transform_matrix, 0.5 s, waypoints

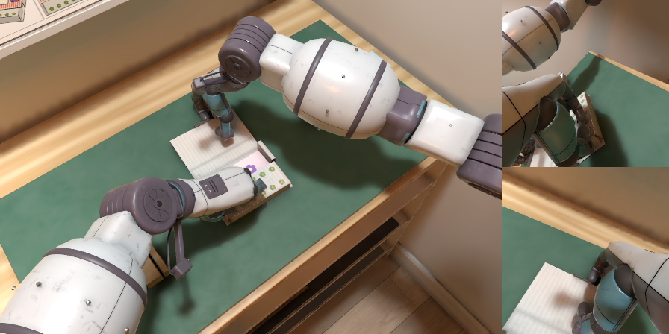R 824 -92 817, -24 19 -95, 96 -7 -26, 24, tips 24 27 133, 25 90 135, 9 55 93. L 637 -13 837, 19 -24 -95, 12 97 -22, 0, tips 24 -45 132, 27 -74 135, 9 -54 93. Base. Camera 301 190 1579, 44 -31 -84, -61 -79 -2
right matrix: 0.113 0.964 -0.242 0.824 0.979 -0.067 0.193 -0.092 0.170 -0.258 -0.951 0.817; gripper: 0.024; thumb: 0.024 0.027 0.133; index: 0.025 0.090 0.135; middle: 0.009 0.055 0.093
left matrix: -0.975 0.117 0.189 0.637 0.069 0.968 -0.242 -0.013 -0.211 -0.223 -0.952 0.837; gripper: 0.000; thumb: 0.024 -0.045 0.132; index: 0.027 -0.074 0.135; middle: 0.009 -0.054 0.093
base: 0.000 0.000 0.000

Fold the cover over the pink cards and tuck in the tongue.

right matrix: 0.107 0.970 -0.219 0.808 0.982 -0.068 0.174 -0.091 0.154 -0.234 -0.960 0.829
left matrix: -0.975 0.116 0.188 0.637 0.067 0.967 -0.246 -0.013 -0.210 -0.227 -0.951 0.831; gripper: 0.007; thumb: 0.025 -0.037 0.137
